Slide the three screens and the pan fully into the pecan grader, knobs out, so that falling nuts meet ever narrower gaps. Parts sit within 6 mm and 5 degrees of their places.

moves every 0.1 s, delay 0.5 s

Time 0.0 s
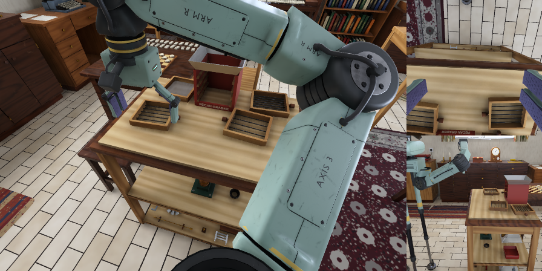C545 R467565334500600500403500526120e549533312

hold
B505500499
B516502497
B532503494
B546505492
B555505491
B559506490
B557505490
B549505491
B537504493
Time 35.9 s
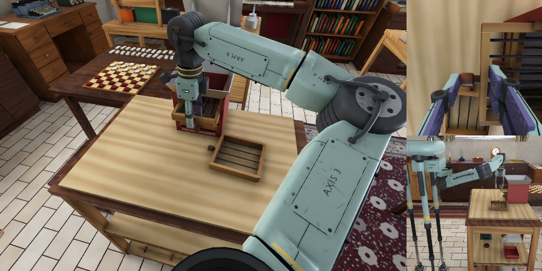C545 R490592364500600499525501597042e560545309

R498483494504500499500
R496487487505500499500
R494493477505500499500
R493499469505500499500
R492505467
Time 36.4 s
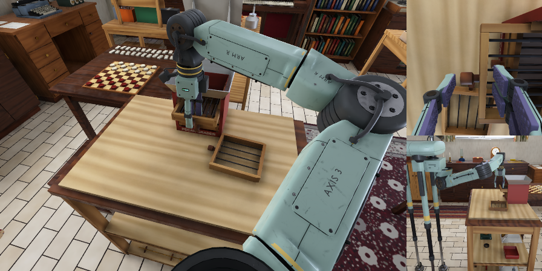C545 R490590364500600501525499597052e560544309

R493510471
R496517483
R499520497
R503516513
R505508524
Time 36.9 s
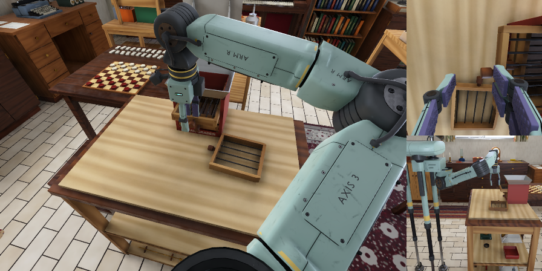C545 R487586354502599510525490596052e562539304

R507502529
R507500529
R506500524
R505500518
R503500511
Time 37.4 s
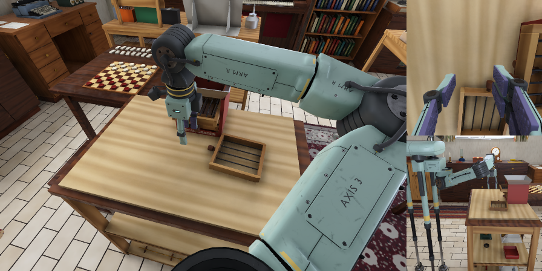C545 R487593351502600510525490596052e565541303

R502500506
hold
hold
hold
R499500495500501500500
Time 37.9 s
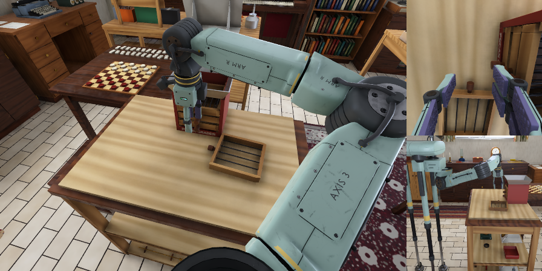C545 R490593363502600509525490596052e562543306

R498500488500504501500
R498501478501510503500
R500503473501518505500
R504505472501527507500
R507507477501533508500
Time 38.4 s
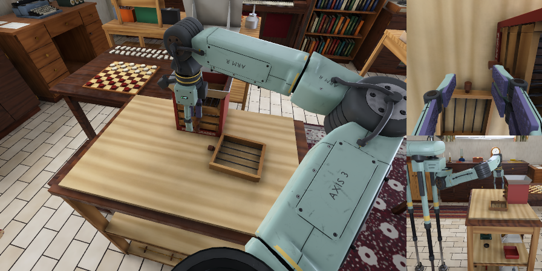C545 R490593364502600509525490596052e562543307

R510510483503537508500
R511511490504538508500e517500476
R513512495505538507500
R514512498506539507500e514508483
R515512500506539506500e512512488
